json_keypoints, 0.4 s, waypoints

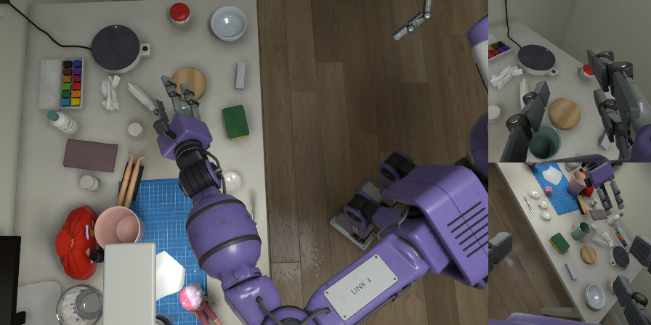R 458 -28 1197, 17 82 -55, 94 3 34, 128. L 694 354 1036, 84 -37 -39, -13 -85 51, 56. Camera 339 465 1919, 13 -13 -98, -73 -68 -1
{"right": {"points": [437.5, -125.8, 1262.5, 388.7, -29.4, 1171.9, 528.0, -25.7, 1221.7]}, "left": {"points": [592.9, 398.9, 1083.0, 689.0, 322.4, 1055.8, 699.2, 386.4, 1016.9]}}

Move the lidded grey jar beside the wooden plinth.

{"right": {"points": [437.6, -125.8, 1262.4, 388.8, -29.4, 1171.9, 528.1, -25.7, 1221.7]}, "left": {"points": [624.0, 463.8, 1031.3, 730.5, 431.1, 972.9, 712.7, 500.9, 950.2]}}
